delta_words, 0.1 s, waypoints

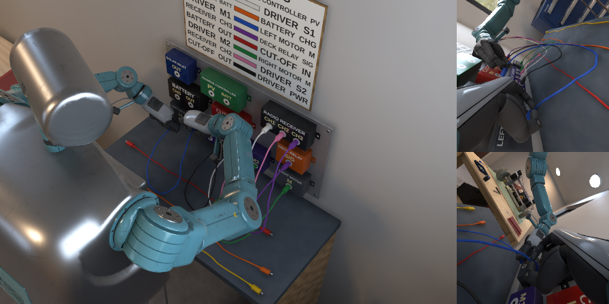R -99 1151 1119, -16 87 46, -80 -39 45, 0, tips 17 36 106, 19 53 108, 7 44 68. L -170 1231 1201, 32 94 15, -79 17 58, 0, tips 17 -36 106, 19 -53 108, 7 -44 67. Base. Camera 1308, 0 74 67, 100 0 0

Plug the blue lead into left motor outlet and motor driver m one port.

R right 0 tipaway 0 open 1t500502499i500497498m500500500 L right 4 up 1 away 4 tipnear 1 open 1t500497498i500502499m500500500 B500501500
